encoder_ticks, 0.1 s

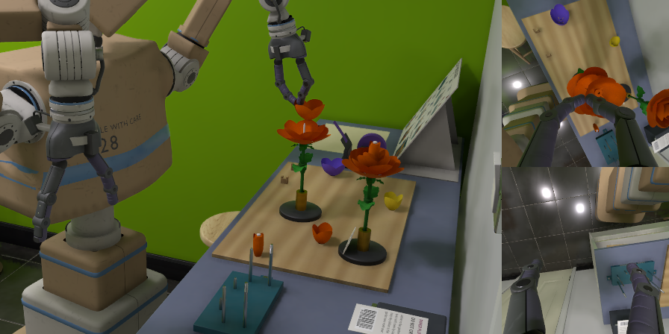R joints 164 40 -137 108 -84 47 48, 331 -364 235, 0 0 -100, 0 100 0, 126, tips 0 -74 146, 0 74 147. L joints 163 22 -127 107 -77 44 -30, 375 273 279, 21 15 -97, 97 -16 19, 0, tips 0 8 146, 0 -6 146. Torso joints 387. Base. Camera 963 -981 651, -45 81 -36, 87 50 4
3908,2502,484,3275,1093,2584,2597,126,0,-74,146,0,74,147,3908,2304,604,3265,1174,2548,1704,0,0,8,146,0,-6,146,387,0,0,2048

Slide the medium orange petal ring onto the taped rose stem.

3908,2502,484,3275,1093,2584,2597,126,0,-74,146,0,74,147,3905,2305,622,3280,1178,2549,1737,0,0,0,142,0,4,142,387,0,0,2048
